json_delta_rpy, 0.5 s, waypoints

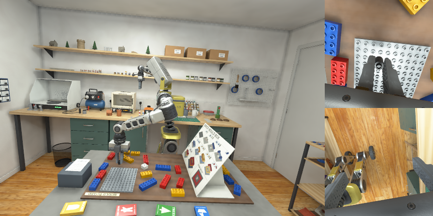R 297 -358 1283, 0 0 -100, 0 -100 0, 110. L 316 480 893, 0 -1 -100, -99 13 0, 14. Base. Camera 135 1286 1379, -6 -98 -18, -100 5 7

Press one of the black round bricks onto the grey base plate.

{"right": {"position": {"x": 0.1, "y": -0.1, "z": -0.1}}, "left": {"position": {"x": -3.7, "y": 31.5, "z": -10.3}, "rotation": {"roll": 0.3, "pitch": 0.0, "yaw": 5.9}, "grip": 0.00}, "base": {"forward": -0.1, "left": -0.1, "turn_left": 0.0}}
